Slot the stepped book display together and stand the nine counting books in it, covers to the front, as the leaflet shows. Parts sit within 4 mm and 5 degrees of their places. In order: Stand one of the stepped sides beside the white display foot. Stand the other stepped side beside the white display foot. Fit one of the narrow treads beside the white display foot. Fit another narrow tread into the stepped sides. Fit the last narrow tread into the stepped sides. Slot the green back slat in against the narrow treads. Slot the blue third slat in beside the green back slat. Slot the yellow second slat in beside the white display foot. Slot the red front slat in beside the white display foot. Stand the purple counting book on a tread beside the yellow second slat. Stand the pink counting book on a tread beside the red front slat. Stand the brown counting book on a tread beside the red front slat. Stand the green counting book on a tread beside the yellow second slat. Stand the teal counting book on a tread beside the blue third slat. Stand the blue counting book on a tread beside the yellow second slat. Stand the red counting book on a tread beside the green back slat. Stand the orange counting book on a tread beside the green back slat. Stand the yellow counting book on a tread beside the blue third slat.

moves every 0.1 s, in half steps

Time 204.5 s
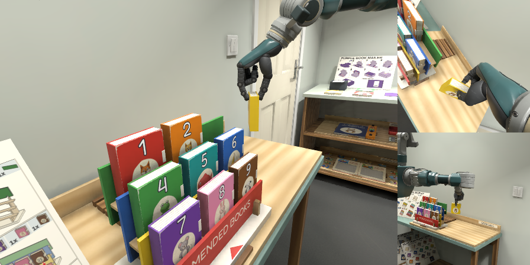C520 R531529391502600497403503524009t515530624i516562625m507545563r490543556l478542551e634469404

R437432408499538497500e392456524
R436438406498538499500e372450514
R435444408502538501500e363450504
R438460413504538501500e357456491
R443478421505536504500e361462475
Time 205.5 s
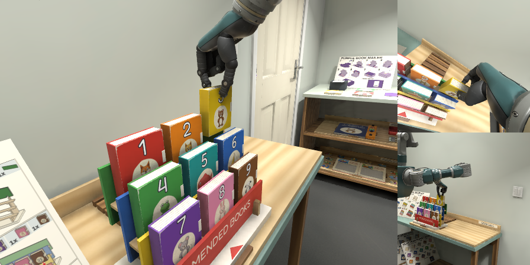C520 R506521358498600502427498568009t515530624i516562625m507545563r490543556l478542551e579458402

R501510496
hold
R500500496
hold
hold
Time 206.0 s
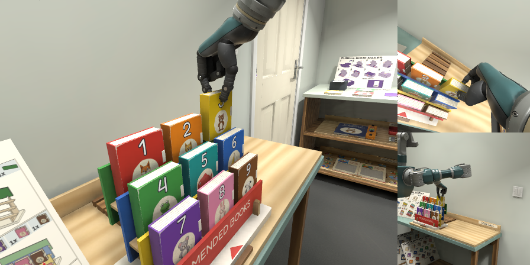C520 R506523358498600502427498568009t515530624i516562625m507545563r490543556l478542551e579459402

R495504502501498498500
R491510505500498496500
R492514503
R496516499
R500518496
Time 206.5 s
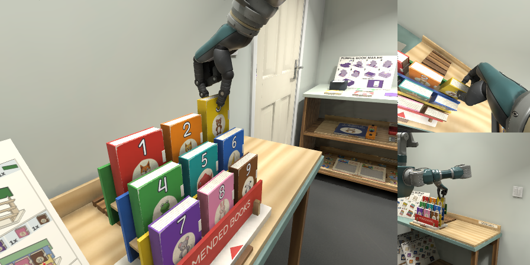C520 R504526359500600501426499568009t515530624i516562625m507545563r490543556l478542551e578460402

R501518496
R501516496e498504499
R501514496
R499510497
R499506497t501508498i501492498
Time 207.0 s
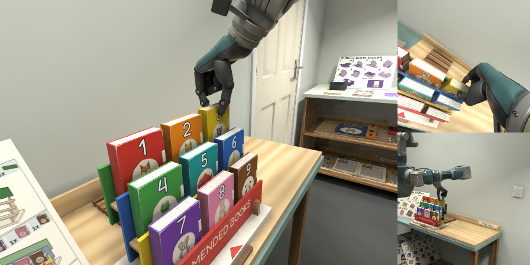C520 R504530359500600501426499568009t515530624i516562625m507545563r490543556l478542551e577462402

Rt500503499i500497499
R501498496500498500500t500499500i500501500
Rt500499500i500501500
R501498496t500498500i500502500
Rt500498500i500502500
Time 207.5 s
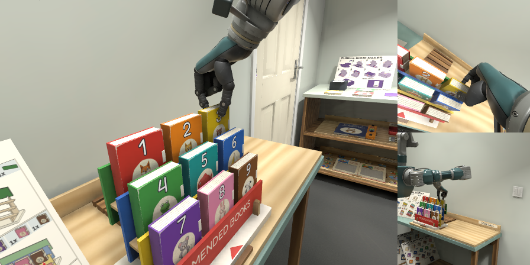C520 R504530359500600501426499567012t515527624i515564625m507545563r490543556l478542551e577462402

Rt500497500i500503500
Rt500498500i500503500m500499502r500499501l500499501
R501496498i500503500m500499505r500497503l500500503
R501476496m499499506r500498506l500499504
R503454497m499500506r500499504l501497504
